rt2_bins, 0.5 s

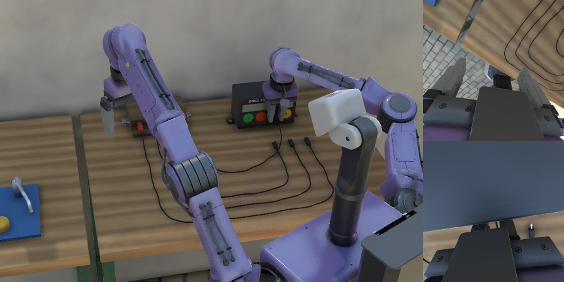R 613 -323 50, 16 -8 -98, -41 -91 0, 22. L 543 224 284, 0 0 -100, 0 -100 0, 94. Base. Camera -641 915 1227, 63 -50 -59, -61 -79 3

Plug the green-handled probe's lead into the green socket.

0 116 142 143 128 128 128 196 128 128 128 128 128 128 0 128 128 128
